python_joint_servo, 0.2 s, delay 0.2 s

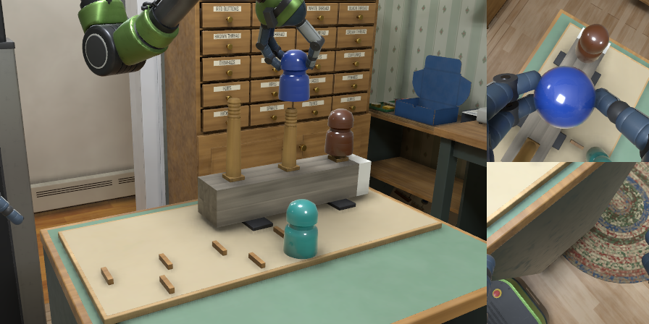R joints -11 4 91 48 -98 39, 515 -7 83, 39 43 -81, 80 -60 7, 126, tips 0 -75 146, 12 74 147, -12 74 147. L joints 23 18 111 -27 -85 162, 501 539 306, -23 49 -84, 89 45 1, 43, tips 0 29 144, 12 -31 146, -12 -32 146. Torso joints 770. Base. Camera 1310 -27 433, -83 47 -32, 49 87 2
right.servo_j([-0.186, 0.071, 1.583, 0.840, -1.702, 0.674])
right.gripper.move(0.126)
right.move_thumb(0.000, -0.075, 0.146)
right.move_index(0.012, 0.074, 0.147)
right.move_middle(-0.012, 0.074, 0.147)
left.servo_j([0.410, 0.322, 1.931, -0.465, -1.486, 2.835])
left.gripper.move(0.043)
left.move_thumb(0.000, 0.029, 0.144)
left.move_index(0.012, -0.031, 0.146)
left.move_middle(-0.012, -0.032, 0.146)
torso.move(0.770)
base.move(0.000, 0.000, 0.000)

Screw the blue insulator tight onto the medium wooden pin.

right.servo_j([-0.186, 0.071, 1.582, 0.840, -1.702, 0.673])
left.servo_j([0.402, 0.316, 1.928, -0.491, -1.494, 2.855])
left.gripper.move(0.028)
left.move_thumb(0.000, 0.006, 0.137)
left.move_index(0.012, -0.010, 0.141)
left.move_middle(-0.012, -0.010, 0.141)
